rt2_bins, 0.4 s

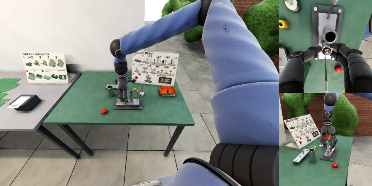R 681 -124 78, -3 1 -100, -93 37 4, 23, tips 0 -23 176, 15 23 178, -15 23 178. Camera 135 -34 610, 69 -26 -67, -36 -93 0

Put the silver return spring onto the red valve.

0 128 128 126 128 128 128 241 128 126 129 128 130 129 128 130 129
